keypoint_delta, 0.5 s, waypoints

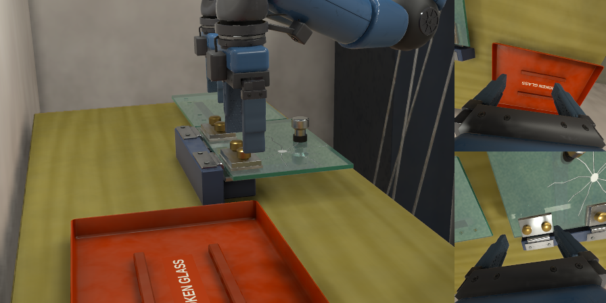R -25 308 1418, 0 100 0, 22 0 -97, 94. L 15 262 932, 0 100 0, 22 0 -97, 94. Base. Camera 454, -1 30 96, 100 3 0

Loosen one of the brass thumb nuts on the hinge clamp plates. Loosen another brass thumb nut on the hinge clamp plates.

R499503490522500454481500545 L500507553473501540529501460 B501500500
